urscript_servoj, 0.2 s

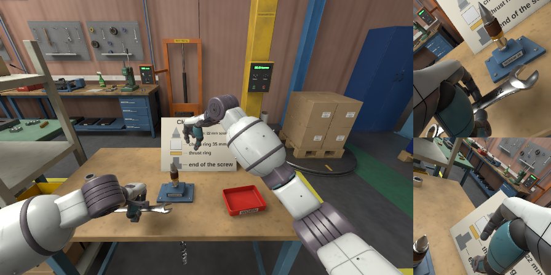R joints 85 6 -41 82 50 -76 0, 838 171 227, 10 15 -98, 62 76 18, 21, tips 21 29 153, 23 87 154, 8 54 93. L joints 44 63 -30 132 31 -84 60, 594 327 52, 2 6 -100, -98 -20 -3, 6, tips 25 -40 133, 27 -77 135, 9 -55 79. Torso joints 466. Base. Camera 214 13 594, 88 13 -47, 14 -99 0
servoj([1.4917, 0.1064, -0.7210, 1.4384, 0.8644, -1.3325, -0.0078]) # right
rq_move(210) # right
set_thumb([0.021, 0.029, 0.153]) # right
set_index([0.023, 0.087, 0.154]) # right
set_middle([0.008, 0.054, 0.093]) # right
servoj([0.7699, 1.1075, -0.5207, 2.3037, 0.5367, -1.4642, 1.0452]) # left
rq_move(242) # left
set_thumb([0.025, -0.040, 0.133]) # left
set_index([0.027, -0.077, 0.135]) # left
set_middle([0.009, -0.055, 0.079]) # left
set_torso([0.466])
set_base([0.000, 0.000, 0.0000])

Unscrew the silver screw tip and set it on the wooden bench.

servoj([1.4777, 0.0923, -0.7406, 1.4903, 0.7343, -1.3780, 0.2040]) # right
set_index([0.022, 0.087, 0.154]) # right
servoj([0.7736, 1.1033, -0.5213, 2.3029, 0.5417, -1.4778, 1.0488]) # left
rq_move(255) # left
set_thumb([0.025, -0.048, 0.129]) # left
set_index([0.028, -0.067, 0.130]) # left
set_base([0.000, 0.000, 0.0003])
